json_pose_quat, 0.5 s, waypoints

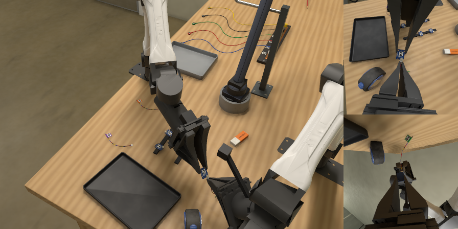R 345 93 909, 31 90 -30, -95 31 -7, 17. L 353 130 896, -15 -71 -69, -94 32 -12, 4. Camera 721 296 1544, -54 -42 -73, -62 79 0
{"right": {"position": [0.345, 0.093, 0.909], "rotation": [0.492, -0.491, 0.641, 0.326], "gripper": 0.017}, "left": {"position": [0.353, 0.130, 0.896], "rotation": [0.282, 0.518, -0.760, 0.271], "gripper": 0.004}}

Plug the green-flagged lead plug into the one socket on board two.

{"right": {"rotation": [0.492, -0.491, 0.640, 0.326], "gripper": 0.013}, "left": {"position": [0.353, 0.129, 0.897], "rotation": [0.284, 0.518, -0.760, 0.272], "gripper": 0.000}}
